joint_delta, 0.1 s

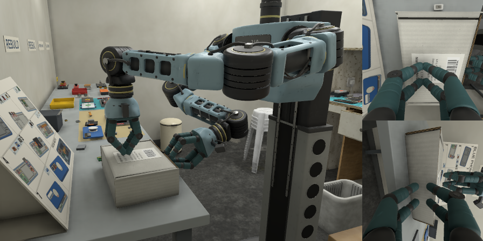R joints 57 -1 -110 102 -14 -105 105, 410 93 869, 94 5 -34, 34 2 94, 13, tips 19 -14 131, 19 15 131, -19 15 131, -19 -15 131. L joints 80 23 -79 75 79 -94 54, 543 96 916, 0 0 -100, -100 -5 0, 0, tips 19 6 131, 19 -6 131, -19 -5 130, -19 6 131. Torso joints 675. Base. Camera 632 774 1166, -33 -91 -26, -94 34 0

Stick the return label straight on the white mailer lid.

R501503501487503517503501t500500500i500500500m500500500r500499500 L491495496490493512498500t500491496i500515492m500513494r500486493 B500500500
